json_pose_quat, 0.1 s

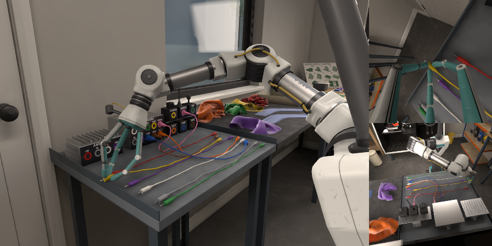R 657 190 41, 0 54 -84, 0 -84 -54, 12, tips 0 -13 198, 12 5 199, -11 5 199. Base. Camera 88 523 357, 64 -72 -26, -75 -66 0
{"arm": {"position": [0.657, 0.190, 0.041], "rotation": [0.284, -0.959, -0.001, 0.000], "gripper": 0.012, "thumb": [0.000, -0.013, 0.198], "index": [0.012, 0.005, 0.199], "middle": [-0.011, 0.005, 0.199]}, "base": [0.000, 0.000, 0.000]}

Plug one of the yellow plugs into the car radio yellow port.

{"arm": {"position": [0.656, 0.186, 0.034], "rotation": [0.362, -0.932, -0.001, -0.001], "gripper": 0.011, "thumb": [0.000, -0.012, 0.198]}}
